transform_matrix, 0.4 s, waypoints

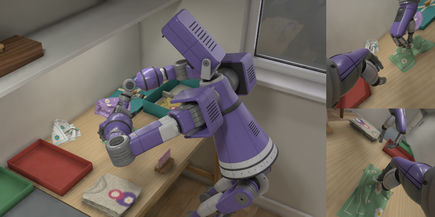R 550 45 63, 0 1 -100, 0 100 1, 0, tips 16 35 125, 21 49 125, 6 49 126, -13 47 122. L 496 196 110, 0 0 -100, -98 17 0, 26, tips 15 -26 124, 21 -68 125, 4 -67 125, -13 -68 122. Base. Camera -515 1331 1281, 44 -70 -55, -85 -53 0
right matrix: -1.000 0.001 -0.004 0.550 0.001 1.000 0.013 0.045 0.004 0.013 -1.000 0.063; gripper: 0.000; thumb: 0.016 0.035 0.125; index: 0.021 0.049 0.125; middle: 0.006 0.049 0.126; ring: -0.013 0.047 0.122
left matrix: -0.173 -0.985 0.005 0.496 -0.985 0.173 0.002 0.196 -0.003 -0.004 -1.000 0.110; gripper: 0.026; thumb: 0.015 -0.026 0.124; index: 0.021 -0.068 0.125; middle: 0.004 -0.067 0.125; ring: -0.013 -0.068 0.122
base: 0.000 0.000 0.000

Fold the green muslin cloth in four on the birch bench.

right matrix: -1.000 0.012 -0.003 0.549 0.012 1.000 0.012 0.044 0.003 0.012 -1.000 0.097; thumb: 0.019 0.072 0.108; index: 0.019 0.029 0.116; middle: 0.005 0.037 0.120; ring: -0.013 0.048 0.121
left gripper: 0.027; thumb: 0.014 -0.026 0.124; middle: 0.004 -0.068 0.125
